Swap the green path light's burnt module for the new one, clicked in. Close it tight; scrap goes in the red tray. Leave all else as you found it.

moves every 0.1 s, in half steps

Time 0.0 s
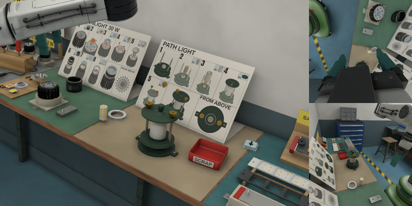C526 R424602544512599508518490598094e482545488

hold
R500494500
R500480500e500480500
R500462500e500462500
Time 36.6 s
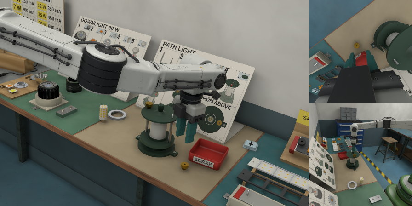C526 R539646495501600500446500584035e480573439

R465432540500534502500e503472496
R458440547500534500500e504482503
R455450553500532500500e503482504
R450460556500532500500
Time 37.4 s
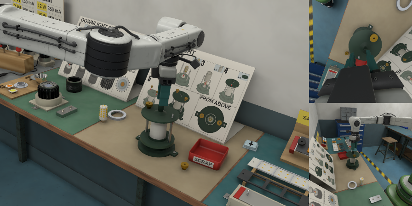C526 R519628517500600500492500600035e482566443

R450514556500526500500
R462526541500518500500
R476534527
R488536513500504500500
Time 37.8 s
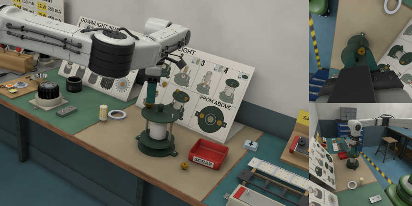C526 R511633526500600500506500600035e483569449

R495534505
R500524500
R502514498
hold
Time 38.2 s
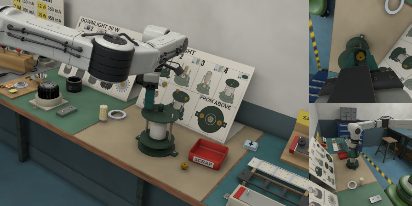C526 R510639527500600500507500600035e483572449

hold
R498500500500500500465
hold
hold
R500498500
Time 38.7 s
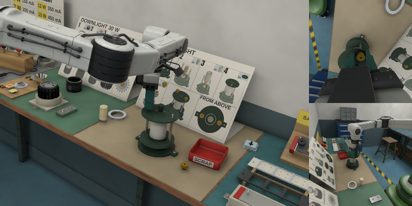C526 R510639527500600500507500600028e483572449

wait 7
R500496500
hold
hold
R500496500500454500500
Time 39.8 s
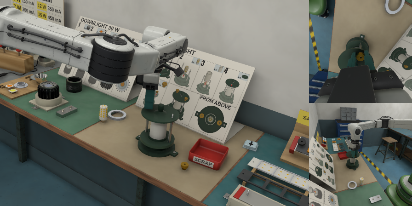C526 R510639527500600500503500600025e483572449

R500496500500408500500
R500496500500390500500
R500496500500388500500
R500496500500388500500e500496500
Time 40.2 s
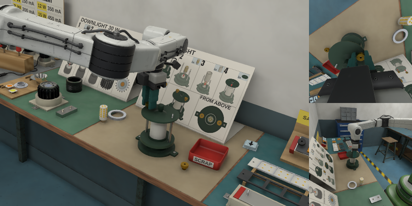C526 R510639527500600500430500572025e483570449

R500496500500388500500
R500496500500388502500
R500496500500388502500
R500496500500388500500
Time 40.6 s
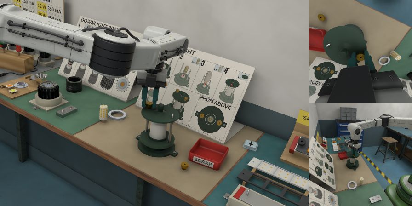C526 R510639527500600500400500498025e483568450

R500496500500388500500
R500496500500388500500
R500496500500388500500
R500496500500388500500e500500500
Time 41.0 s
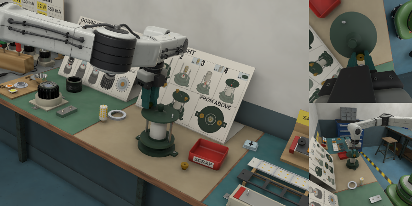C526 R510639527500600500433500425025e484566450

R500496500500388500500
R500496500500390500500
R500496500500390500500
R500496500500388500500
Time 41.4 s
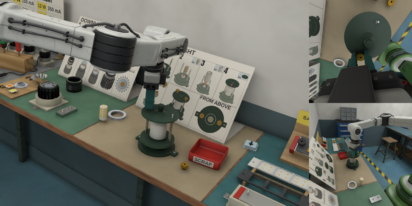C526 R510639527500600500509500400025e484566450

R500496500500388500500
R500496500500388500500
R500496500500396500510
R500496500500434500500
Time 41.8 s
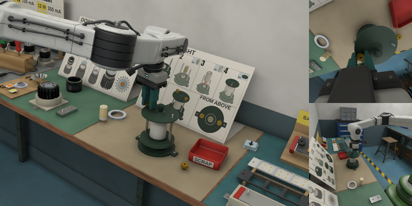C526 R510639527500600500575500434025e484564450

R500496500500474500500
hold
hold
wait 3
R500502498
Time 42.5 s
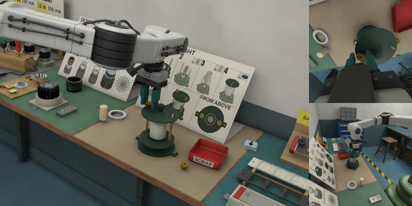C526 R510638527500600500578500438035e484564450

hold
hold
hold
R498500500500544500500e500506500
R498500500500586500500
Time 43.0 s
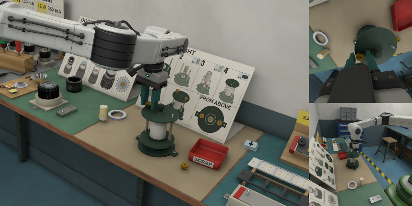C526 R510639527500600500570500429035e484565450

R500498500500604500500
R500498500500606500500
R500500500500606500500e498508498
R500500500500606500500
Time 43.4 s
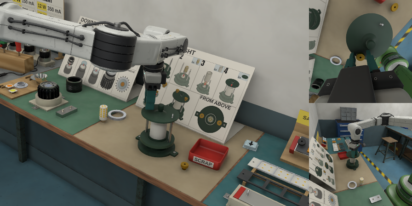C526 R510639527500600500501500400035e484566450

R500498500500606500500
R498500500500606500500
R498500500500606500500
R500500500500606500500e498510498
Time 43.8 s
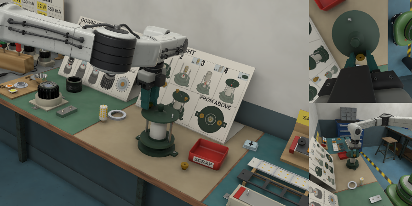C526 R510639527500600500430500428035e484566450

R500498500500606500500
R500498500500606500500
R500498500500606500500
R500500500500606500500
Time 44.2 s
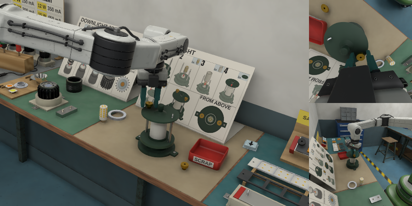C526 R510639527500600500400500498035e484568450

R500500500500606500500e498514500
R500500500500606500500
R500500500500606500500
R498500500500606500500
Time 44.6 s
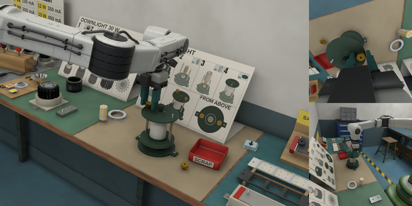C526 R510639527499600500427499569035e483570449

R498498500500606500500
R500498500500606500500
R500498500498606500500
R500500500498606500500e498514502
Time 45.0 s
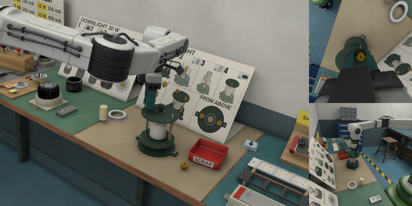C526 R510639527500600500497500600035e483571449

R500500500500606500500
R500500500500606500500
R500498500500606500500
R498500500500606500500
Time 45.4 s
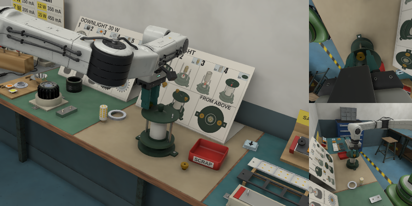C526 R510639527500600500568500573035e482574449

R498500498500606500500
R500500500500606500500
R500500500498606500500
R500500500498598500500
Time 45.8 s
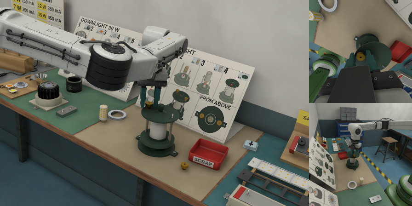C526 R510639526500600500600500504035e482576449

R500498500500562500500e498514502
R500498500500524500500
hold
R500500500500500500465
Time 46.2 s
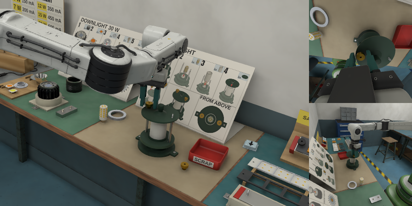C526 R510639527500600500597500476035e482578449

hold
hold
hold
hold
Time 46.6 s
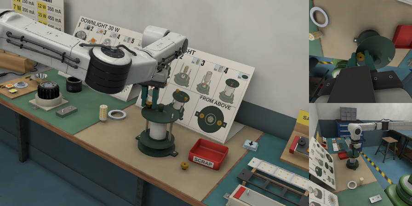C526 R510639527500600500597500476025e482578449

hold
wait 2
R500498500500456500500
R500498500500412500500
R500498500500396500500
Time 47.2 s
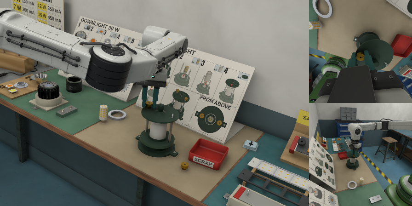C526 R510639527500600500600500507025e482577449

R500498500500396500500
R498498500500394500500
R498498500500394500500
R498498500500394500500
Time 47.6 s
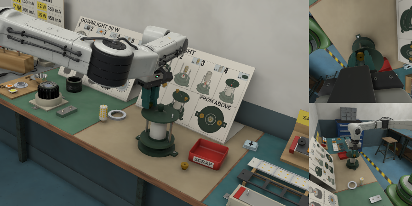C526 R510639527500600500567500575025e483574449

R498498500500394500500
R498498500500392500500
R498498500500392500500
R498498500500394500500e500498500
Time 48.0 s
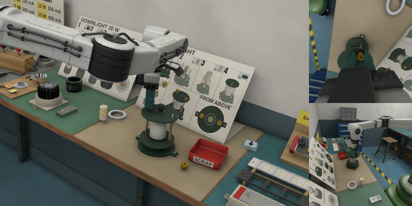C526 R511639527500600500494500600025e483571449

R498498498500394500500
R498498498500394500500
R498498498500394500500
R498498498500394500500
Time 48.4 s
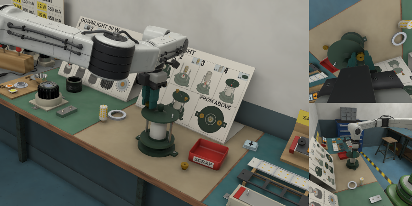C526 R510639527500600500426500567025e483570449

R498498498500394500500
R498498498500394500500
R498498498500394500500
R498498498500394500500
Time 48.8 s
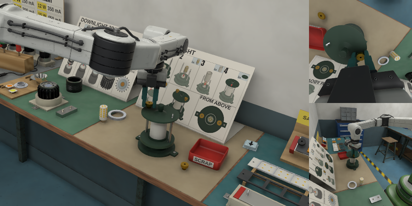C526 R510639527500600500400500496025e483568450

R498498498498394500500e500498500
R498498498498394500500
R500498498500394500500
R500498498500394500500
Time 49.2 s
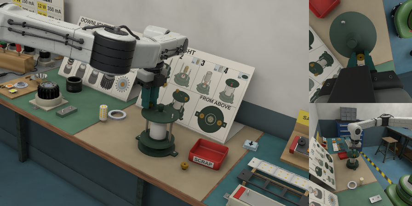C526 R510639527500600500432500427025e484567450

R500498498500394500500
R500498498500394500500
R500498498500394500500
R500498498500394500500
